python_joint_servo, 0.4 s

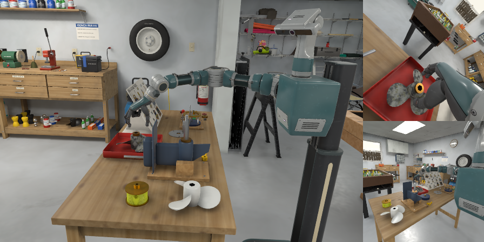R joints 93 31 -96 66 75 -54 32, 739 -131 139, 0 0 -100, 99 16 0, 68, tips 15 5 125, 24 88 126, 6 88 125, -10 40 66, -21 39 60. Torso joints 638. Camera 488 1075 557, 3 -95 -31, -100 -4 3
arm.servo_j([1.623, 0.544, -1.674, 1.153, 1.314, -0.951, 0.560])
arm.gripper.move(0.068)
arm.move_thumb(0.015, 0.005, 0.125)
arm.move_index(0.024, 0.088, 0.126)
arm.move_middle(0.006, 0.088, 0.125)
arm.move_ring(-0.010, 0.040, 0.066)
arm.move_little(-0.021, 0.039, 0.060)
torso.move(0.638)

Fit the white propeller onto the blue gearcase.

arm.servo_j([1.761, 0.506, -1.676, 1.354, 1.268, -1.139, 0.850])
arm.move_index(0.024, 0.089, 0.126)
